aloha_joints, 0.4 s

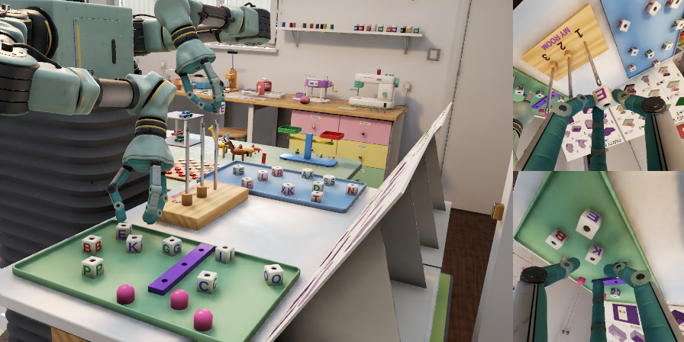R joints 80 44 -96 121 109 -136 102, 458 -299 68, 23 -44 -87, 89 45 1, 34, tips 0 -40 147, 15 9 147, -15 9 147. L joints 97 13 -81 126 121 -132 66, 437 -10 242, 50 -1 -87, 2 100 0, 20, tips 0 31 148, 10 -7 148, -10 -7 148. Torso joints 345. Base. Camera 959 -946 395, -38 88 -28, 91 41 5
[1.692, 0.229, -1.417, 2.197, 2.106, -2.297, 1.147, 0.14, 0.000, 0.031, 0.148, 0.010, -0.007, 0.148, -0.010, -0.007, 0.148, 1.388, 0.763, -1.672, 2.117, 1.897, -2.375, 1.776, 0.24, 0.000, -0.040, 0.147, 0.015, 0.009, 0.147, -0.015, 0.009, 0.147, 0.345, 0.000, 0.000, 0.000]

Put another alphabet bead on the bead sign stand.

[1.665, 0.226, -1.433, 2.204, 2.073, -2.295, 1.152, 0.04, 0.000, 0.021, 0.145, 0.007, 0.000, 0.145, -0.007, 0.000, 0.145, 1.356, 0.770, -1.658, 2.106, 1.861, -2.365, 1.733, 0.24, 0.000, -0.040, 0.147, 0.015, 0.008, 0.146, -0.015, 0.008, 0.146, 0.345, 0.000, 0.000, 0.000]
